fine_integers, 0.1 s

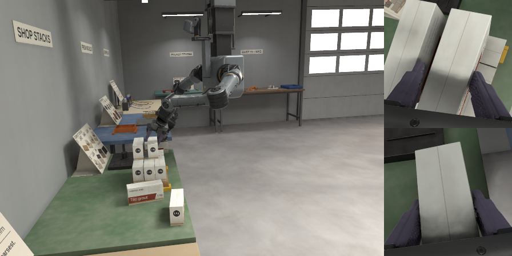R 411 -352 64, 62 -10 -78, -16 -99 0, 68. L 522 138 242, 33 -44 -83, -92 3 -38, 65. Base. Camera 875 1823 688, -33 -92 -22, -94 34 -4
41138,-35172,6352,29035,-2289,10256,6762,52248,13813,24241,19601,-22199,8881,6535,0,0,0

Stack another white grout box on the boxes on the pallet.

41106,-35108,6294,29038,-2282,10262,4838,52232,13883,23668,20259,-22625,10631,6535,22,0,0
